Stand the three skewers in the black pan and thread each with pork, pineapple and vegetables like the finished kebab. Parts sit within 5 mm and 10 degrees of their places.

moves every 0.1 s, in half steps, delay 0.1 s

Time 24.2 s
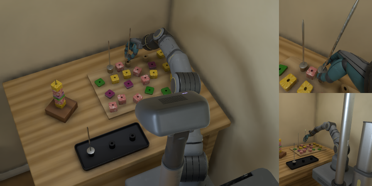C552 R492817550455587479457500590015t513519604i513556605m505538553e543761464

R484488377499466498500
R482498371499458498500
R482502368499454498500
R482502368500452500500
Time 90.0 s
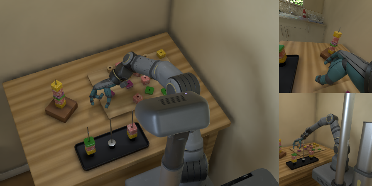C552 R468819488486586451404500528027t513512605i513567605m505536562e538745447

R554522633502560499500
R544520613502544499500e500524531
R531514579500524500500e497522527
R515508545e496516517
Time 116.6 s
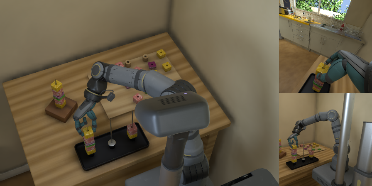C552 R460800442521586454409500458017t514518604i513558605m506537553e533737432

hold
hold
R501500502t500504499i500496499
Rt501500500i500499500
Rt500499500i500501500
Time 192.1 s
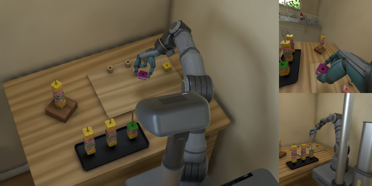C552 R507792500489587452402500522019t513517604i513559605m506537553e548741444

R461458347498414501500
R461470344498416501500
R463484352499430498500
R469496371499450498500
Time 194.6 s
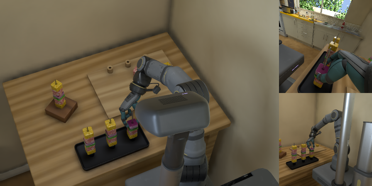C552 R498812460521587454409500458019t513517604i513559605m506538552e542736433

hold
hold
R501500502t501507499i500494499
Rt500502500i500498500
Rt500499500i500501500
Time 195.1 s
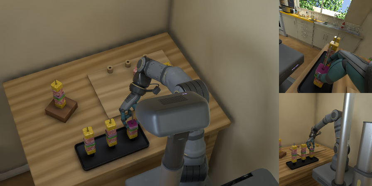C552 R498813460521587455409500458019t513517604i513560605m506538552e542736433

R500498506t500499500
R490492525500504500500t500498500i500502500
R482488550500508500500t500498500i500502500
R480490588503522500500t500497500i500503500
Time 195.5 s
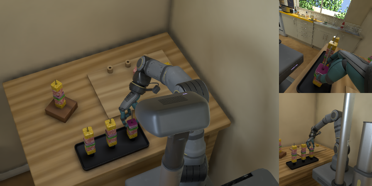C552 R498812461520587454409500459022t513515604i513562605m506538552e542736434

R488496618504536502500t500498500i500503500m500499503
R502506641507548502500m500498506
R515516650507554502500i500502500m500499507
R524524654508556501500i500501500m500500506
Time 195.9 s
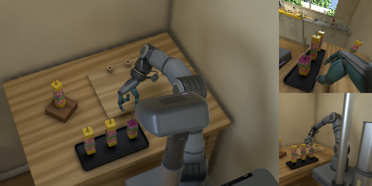C552 R495812480511588453403500478025t512513604i513565605m506536557e542741443

R529528654508558501500
R529528654510558499500m500500503
R529528654510558499500
R529528654510558499500
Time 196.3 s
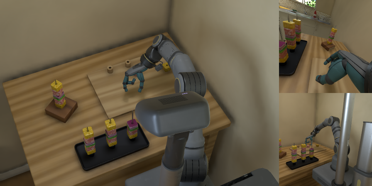C552 R499816505496590456400500509026t512513604i513565605m506537562e544748453

R531528653510558499500
R528526650509556498500
R527526645509550498500
R522522626506538498500
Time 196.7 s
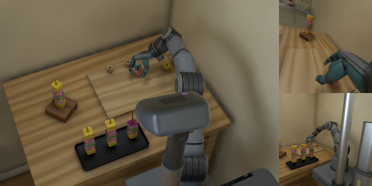C552 R503820530484592463408500539026t513513604i513565605m506537562e546759463

R516518602504526499500
R509512563
R506506532
hold
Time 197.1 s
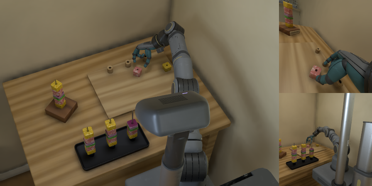C552 R506823546480592467415500552026t513513604i513565605m506537562e545777471

hold
hold
hold
R491512487
R484528475
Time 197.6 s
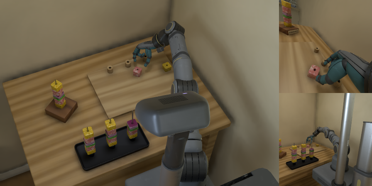C552 R506824546480593468415500552026t513513604i513565605m506537562e544780472

R482544470
R486552475
R494540487
hold
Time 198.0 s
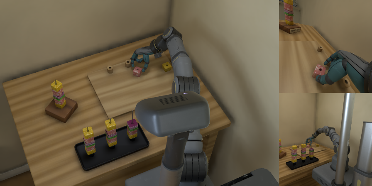C552 R503829542480592468415500552026t513513604i513565605m506537562e545773470

R499506498
hold
hold
hold
Rt500505500i500495500
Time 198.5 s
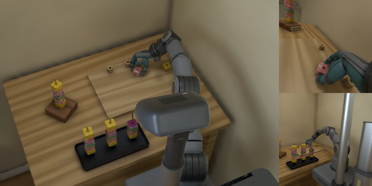C552 R503832542480593468415500552026t513513604i513565605m506537562e545773470

hold
Rt500505500i500495500
Rt500504500i500495500
Rt500504500i500495500
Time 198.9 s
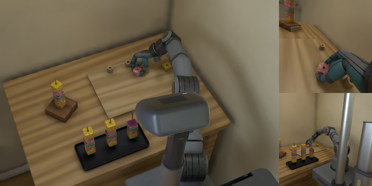C552 R503832542480593468415500552019t513517605i513561606m506537562e545773470

Rt500502499i500497499
Rt501507498i501493498m500500498
Rt501508498i501492498m500500497
R500488500t501508499
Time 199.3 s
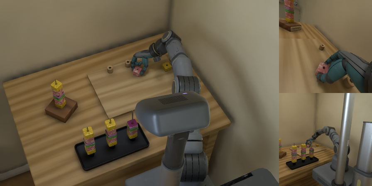C552 R503832542480593468415500552017t513518604i513559605m506537561e545773470

R500466500t500508499m500500497
R500430497502496499500
R499396490502488499500m500500497
R498374467500472500500
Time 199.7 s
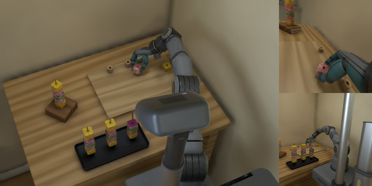C552 R503826542481593468414500552016t513519604i513559605m506537558e544771469

R495370436500452500500
R492382402500436500500m500500497
R490402374500426500500
R490418356497422500500
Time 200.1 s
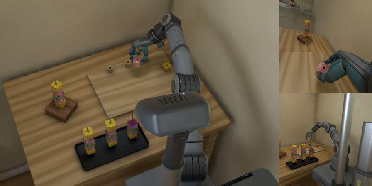C552 R502806531490593465404500528016t513519604i513559605m506537555e544766466

R489426349497420500500
R488428344497422500500m500501499
R489428343498426501500
R491430342497440500500
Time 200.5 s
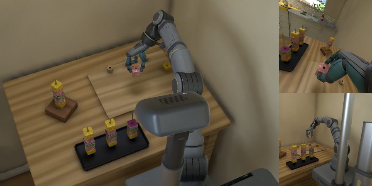C552 R501794507506593464401500485017t513519604i513559605m506537553e543752457

R491434342497462500500
R492446341499482498500
R491462339
R492480349
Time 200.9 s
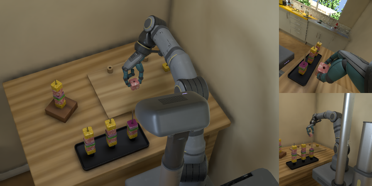C552 R499783481513593466407500464017t513519604i513559605m506538553e543739439

R494494370
R497502408
R498504449
hold
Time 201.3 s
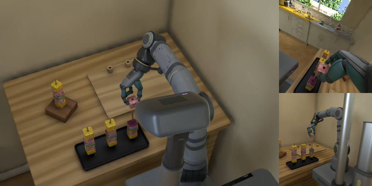C552 R499782461514593466407500464017t513519604i513559605m506538553e544732418

R499502496
hold
hold
R503514500
R503526500
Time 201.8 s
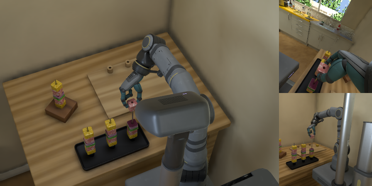C552 R498782460514593465407500464017t513519604i513559605m506538553e544732416

R503536500
R503536500
R501542502
R501552502
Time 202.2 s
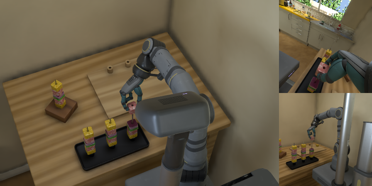C552 R499787459514593465407500464017t513519604i513559605m506538553e544732416

R500572500
R500588500
R500586500
R501570502
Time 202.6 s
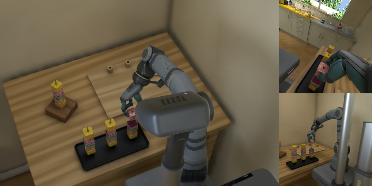C552 R499797459514593465407500464017t513519604i513559605m506538553e544732419

R501542502
hold
hold
hold
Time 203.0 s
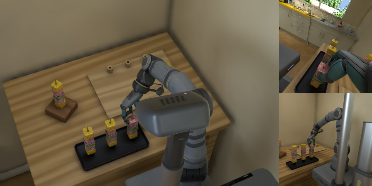C552 R499807459514593465407500464017t513519604i513559605m506538553e543733422

hold
Rt500504499i500496499
R500500503t501500500i500499500
Rt500499500i500501500
R498498507t500499500i500502500
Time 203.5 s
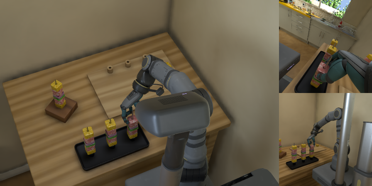C552 R499807459514593465407500464018t513518604i512559605m506538553e543733422

R491488526500504500500t499498500i500502500
R482472550500512500500t500497500i500503500
R478436561500532500500t500495500i500505500m500499503
R484400558500550500500m500499506
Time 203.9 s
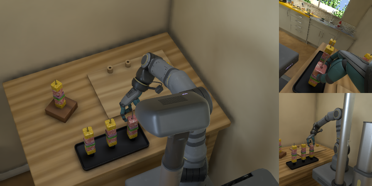C552 R497805463513593465406500466021t513516604i512562605m506538553e543733424

R497372545501568502500t500498500m500499506
R511366541501578502500m499500505
R533386556498582501500m499500504
R549412579498584501500
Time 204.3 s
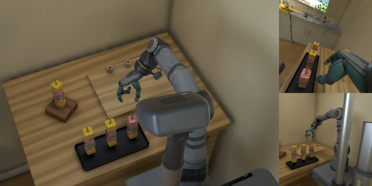C552 R495787471501593463400500498026t513513604i512566605m506536560e544732418

R564446603498584501500
R572470615500586500500
R574488621500586500500
R576496622500586500500
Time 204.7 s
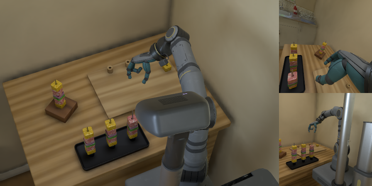C552 R504776486483593466410500544026t513512604i512566605m505536562e546731415

R577500624500584500500
R577502624502584499500
R576502622502584499500
R574502621502586499500
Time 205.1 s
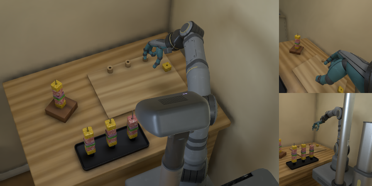C552 R515775506469592477441501581026t513512604i512566605m505536562e547732419

R573502622502586499500
R572506620502586499500
R570520619502586499500
R564540611502586499500
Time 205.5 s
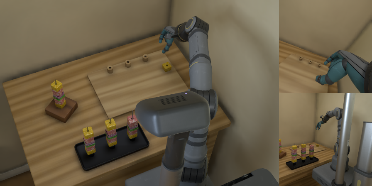C552 R527775526463593493486501599026t513512604i512566605m505536562e548733425

R553574592502586499500
R537602571502586499500
R521626543502584499500
R507638520503582497500
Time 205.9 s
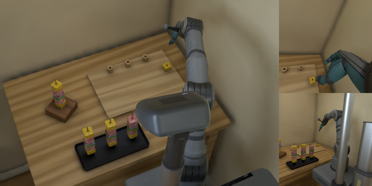C552 R537785542464593511534502594026t513512604i512566605m505536562e546736433

R498650507503578497500
R494656500503570497500
R494642500502550499500
R496616498500532497500
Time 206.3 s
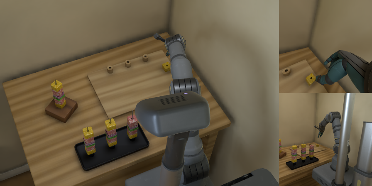C552 R539808546473593526571501570026t513512604i512566605m505536562e536739439

R499572498
hold
R502512499
hold
